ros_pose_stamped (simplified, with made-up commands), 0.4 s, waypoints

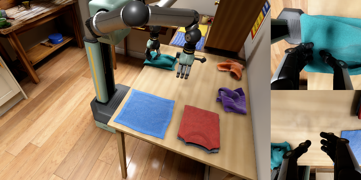R 580 -197 909, -1 0 -100, 9 -100 0, 26, tips 0 -23 145, 23 20 147, 0 21 147, -23 21 147. L 332 15 827, 0 0 -100, 100 0 0, 17, tips 0 19 145, 23 -15 146, 0 -16 146, -23 -14 146. Base. Camera 616 -996 1508, -27 66 -70, 92 39 1
right_pose: {position: {x: 0.5796, y: -0.1965, z: 0.9093}, orientation: {x: 0.999, y: 0.046, z: -0.005, w: 0.000}}
right_gripper: {position: 0.0261}
right_thumb: {thumb_x: 0.0000, thumb_y: -0.0228, thumb_z: 0.1451}
right_index: {index_x: 0.0230, index_y: 0.0205, index_z: 0.1468}
right_middle: {middle_x: 0.0000, middle_y: 0.0210, middle_z: 0.1467}
right_ring: {ring_x: -0.0230, ring_y: 0.0214, ring_z: 0.1467}
left_pose: {position: {x: 0.3320, y: 0.0151, z: 0.8272}, orientation: {x: 0.709, y: 0.705, z: -0.002, w: 0.000}}
left_gripper: {position: 0.0173}
left_thumb: {thumb_x: 0.0000, thumb_y: 0.0190, thumb_z: 0.1446}
left_index: {index_x: 0.0230, index_y: -0.0151, index_z: 0.1461}
left_middle: {middle_x: 0.0000, middle_y: -0.0160, middle_z: 0.1463}
left_ring: {ring_x: -0.0230, ring_y: -0.0138, ring_z: 0.1462}
base: {forward: 0.0000, left: 0.0000, turn_left: 0.000}

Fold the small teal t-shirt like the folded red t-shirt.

right_pose: {position: {x: 0.5796, y: -0.1964, z: 0.9094}, orientation: {x: 0.999, y: 0.046, z: -0.005, w: 0.000}}
right_thumb: {thumb_x: 0.0000, thumb_y: -0.0233, thumb_z: 0.1455}
right_index: {index_x: 0.0230, index_y: 0.0208, index_z: 0.1469}
right_middle: {middle_x: 0.0000, middle_y: 0.0217, middle_z: 0.1466}
right_ring: {ring_x: -0.0230, ring_y: 0.0215, ring_z: 0.1467}
left_pose: {position: {x: 0.3247, y: 0.0145, z: 0.8258}, orientation: {x: 0.709, y: 0.706, z: -0.003, w: -0.001}}
left_gripper: {position: 0.0171}
left_thumb: {thumb_x: 0.0000, thumb_y: 0.0182, thumb_z: 0.1446}
left_index: {index_x: 0.0230, index_y: -0.0154, index_z: 0.1459}
left_middle: {middle_x: 0.0000, middle_y: -0.0161, middle_z: 0.1464}
left_ring: {ring_x: -0.0230, ring_y: -0.0148, ring_z: 0.1466}
